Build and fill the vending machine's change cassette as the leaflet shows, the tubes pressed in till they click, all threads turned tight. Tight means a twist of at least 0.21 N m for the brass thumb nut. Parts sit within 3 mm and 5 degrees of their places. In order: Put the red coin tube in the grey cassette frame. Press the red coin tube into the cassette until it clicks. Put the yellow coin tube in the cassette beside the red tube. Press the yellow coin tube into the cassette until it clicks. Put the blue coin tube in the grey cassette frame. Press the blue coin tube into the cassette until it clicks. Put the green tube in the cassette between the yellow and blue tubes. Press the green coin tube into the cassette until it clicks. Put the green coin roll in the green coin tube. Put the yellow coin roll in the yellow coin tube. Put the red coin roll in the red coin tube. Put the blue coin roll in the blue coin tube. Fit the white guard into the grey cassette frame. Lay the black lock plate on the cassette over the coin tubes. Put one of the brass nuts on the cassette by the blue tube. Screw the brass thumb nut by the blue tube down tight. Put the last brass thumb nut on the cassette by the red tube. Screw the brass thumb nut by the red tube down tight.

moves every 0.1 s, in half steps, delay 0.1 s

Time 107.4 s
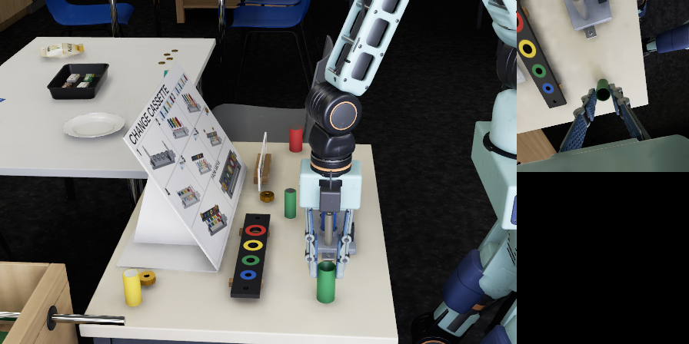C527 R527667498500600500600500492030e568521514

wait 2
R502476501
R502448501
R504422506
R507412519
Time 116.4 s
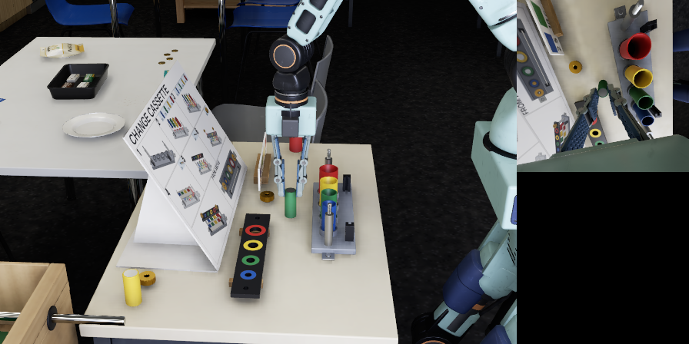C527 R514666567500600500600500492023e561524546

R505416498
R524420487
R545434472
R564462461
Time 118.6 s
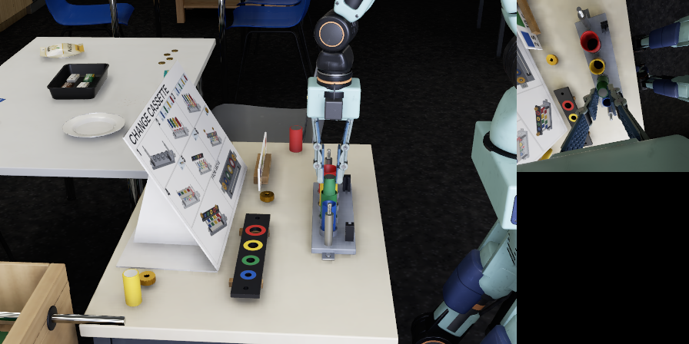C527 R533655557499600500600500492023e580512541

R500518500e480510495
R500504500e495502498
hold
hold
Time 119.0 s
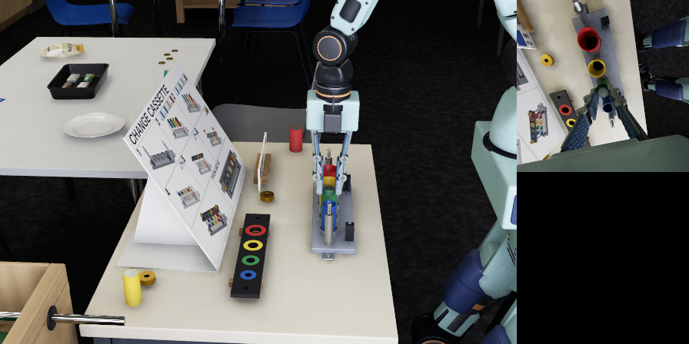C527 R533660557499600500600501492023e575514541

R500500500500500500510
R500500500500500500509
hold
hold
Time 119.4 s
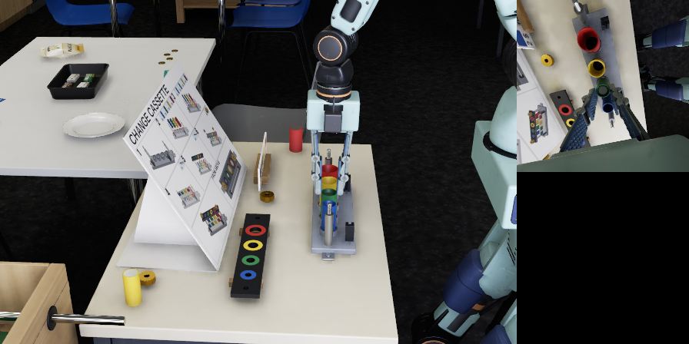C527 R533660557499600500600501492032e575514541

hold
hold
R491484491500502500500
R479470479500504500520
R455476458500510500500
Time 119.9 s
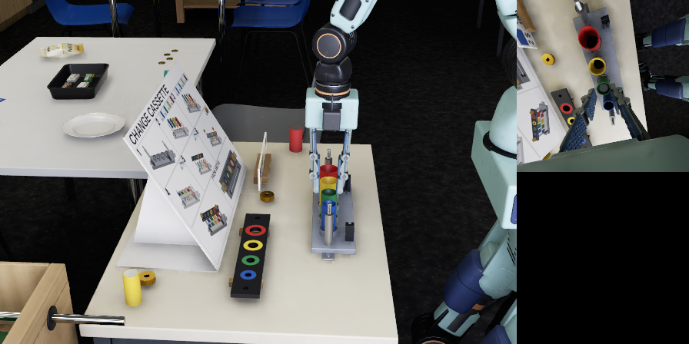C527 R531658555499600500600501491032e576514540

R434492442498516499500
R421500431498518499500
R420502429497518501500
R423500428497518503500
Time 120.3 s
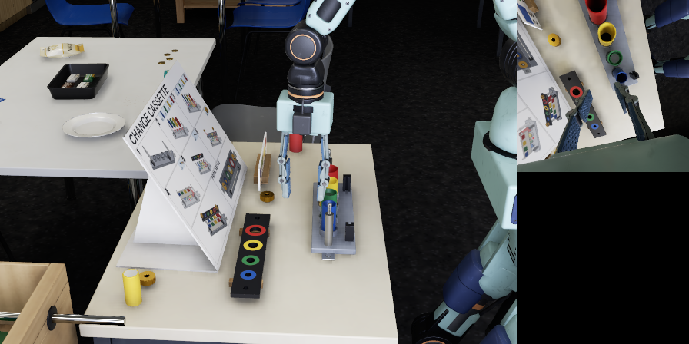C527 R517656542500600499598500480052e572516534

R421500427497518503500
R420500429497518501500
R422500430497516501500
R422500430497516503500
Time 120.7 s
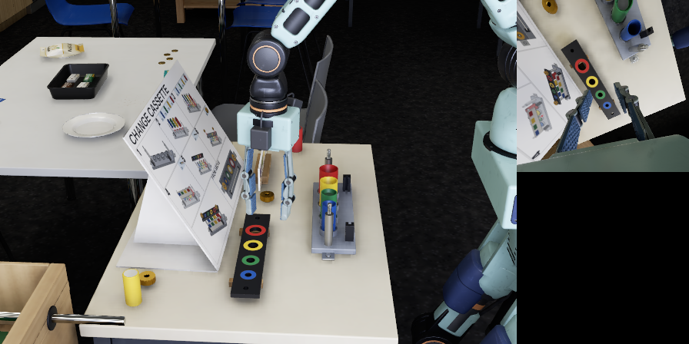C527 R501656526499600498594500467052e564522526

R422500430497518503500
R419500432497520503500
R417500436497518501500
R415498441497518501500e462554463
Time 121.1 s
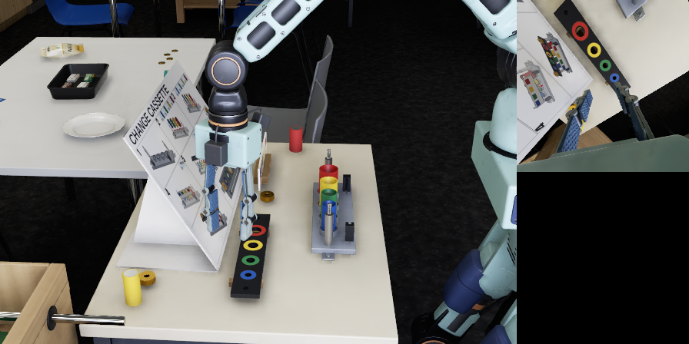C527 R484656511498600496589500454052e555530518

R410500446498518504500
R405500457498518504500
R400500468497518503500
R396502477497520503500
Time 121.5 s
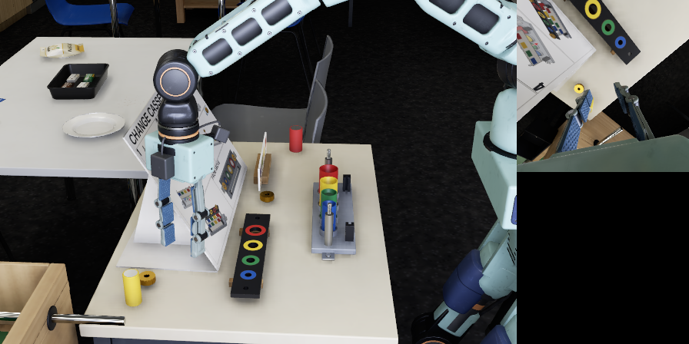C527 R464656500498600496582500442052e546544511

R402508484498520504500
R425516490498512504500
R451522493
R475514497
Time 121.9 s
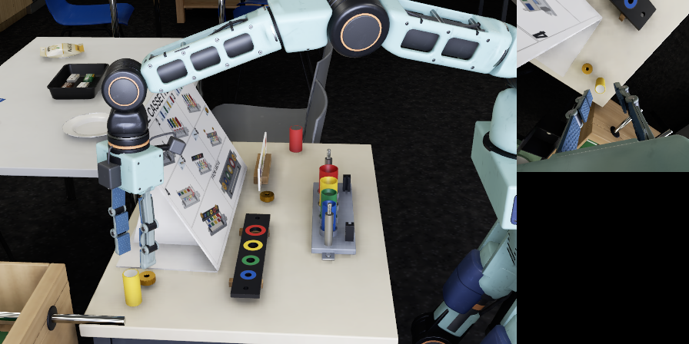C527 R446658496497600495575499433052e534567512

hold
hold
hold
hold
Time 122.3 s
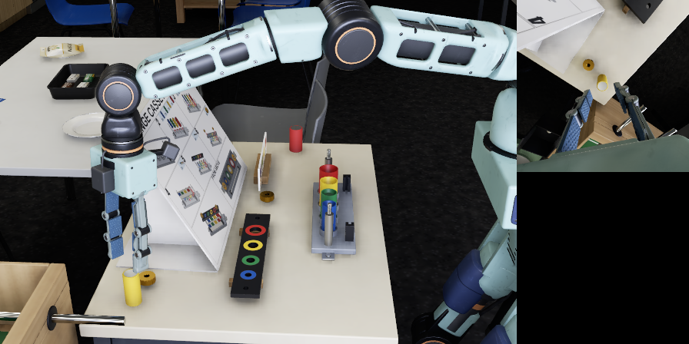C527 R444659496496600495575500433052e532572513

R499514502
R501528503500500500487
R501536503
R499532502
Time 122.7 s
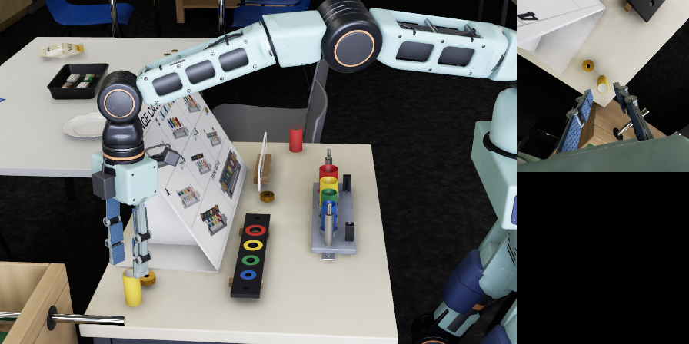C527 R444663496496600495575500433045e532573513

R499518502
R500504500
R500500500
R500500500500500500479
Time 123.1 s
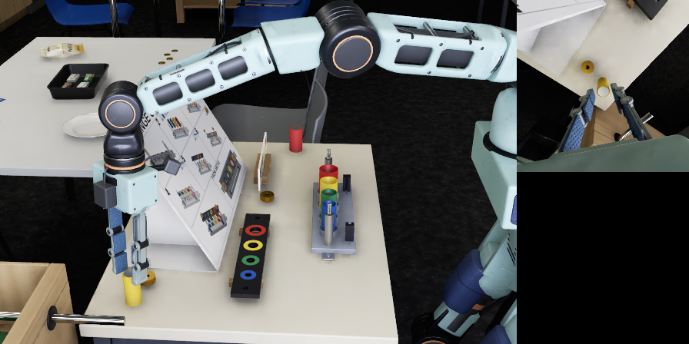C527 R444667496496600495575500433039e532575513

hold
hold
hold
hold
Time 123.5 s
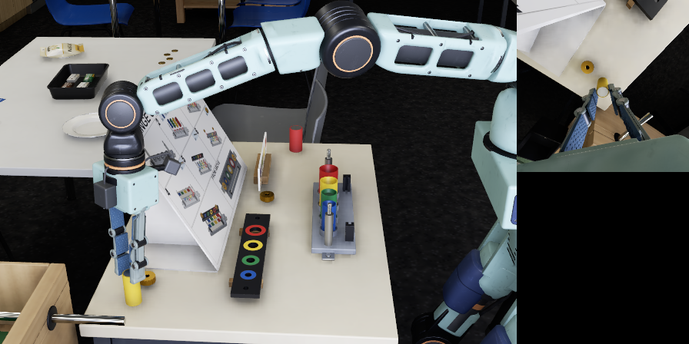C527 R444667496496600495575500433027e532575513

hold
hold
hold
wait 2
R500476500
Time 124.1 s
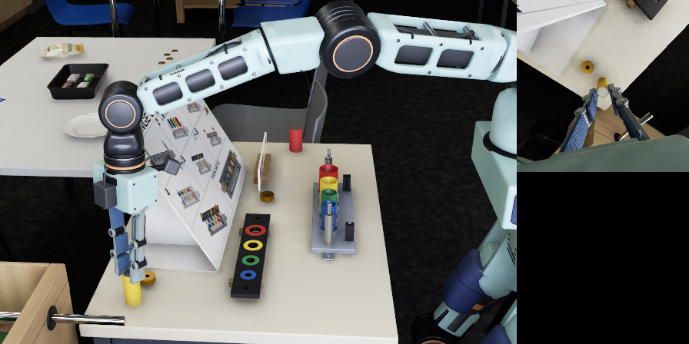C527 R444667496496600495575500433027e532575513

R502450501
R505420502
R515406507
R535408516500496500500
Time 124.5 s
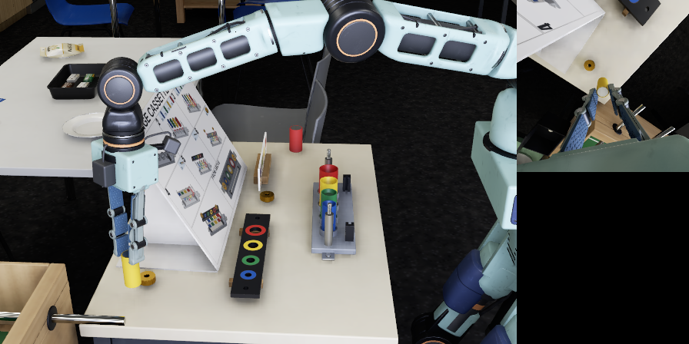C527 R445655497495600495575500433027e533569513

R559424529500490500500
R579452538500484500500e563386502
R590478543501482498500
R598494546501484498500
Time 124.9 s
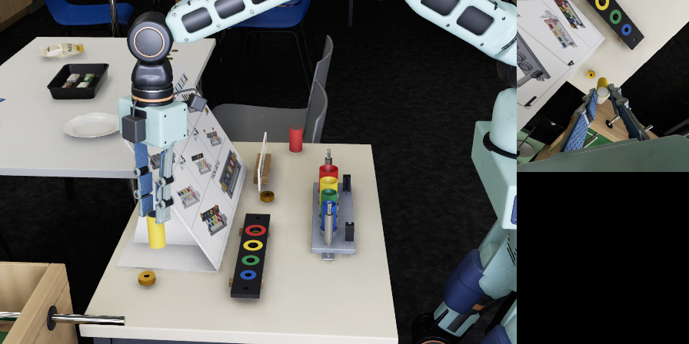C527 R458641504495600494580501440027e543546514

R597498548501484498500
R597498548502482496500
R594498549502482496500
R592500553501484498500
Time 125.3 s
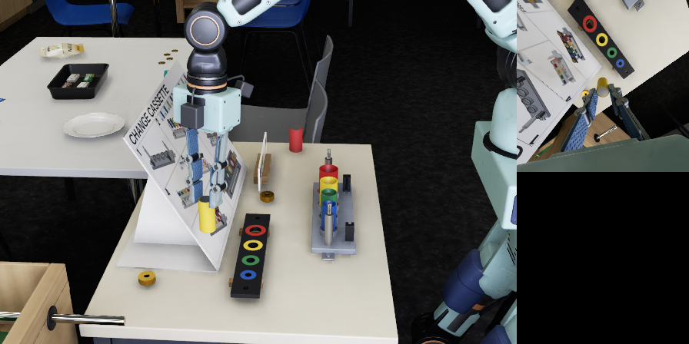C527 R479641514496600494587501451027e557529519

R589500556501484498500
R586500563501482498500
R582498566501482498500
R579498573501484498500
